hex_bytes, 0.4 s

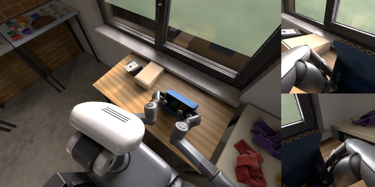R 276 816 324, 8 70 71, 100 -5 -6, 4, tips 19 38 123, 25 63 126, 6 55 123, -13 50 120. L 117 811 456, 68 69 26, 31 5 -95, 5, tips 19 -34 124, 24 -58 127, 6 -52 123, -13 -51 120. Base. Camera 1672, -6 85 52, 100 7 0

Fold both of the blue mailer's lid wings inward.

7908377F1859829784FFF8008008008008008008008008008008008007987C37F87B080387AFFF7F08027F8800800800800800800800800800800800800
